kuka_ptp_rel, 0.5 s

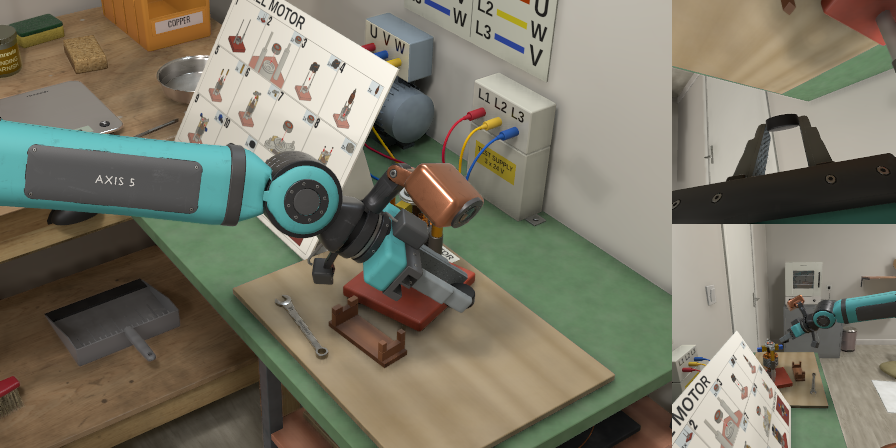R joints 13 -13 116 -21 24 25, 670 -179 136, 74 -33 -58, 40 92 -1, 35. Camera 175 -961 853, 33 76 -56, 92 -40 0

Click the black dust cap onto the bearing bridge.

PTP_REL {A1 -7.35, A2 -0.84, A3 -5.38, A4 12.48, A5 5.19, A6 -15.13}
GRIP(26.8)
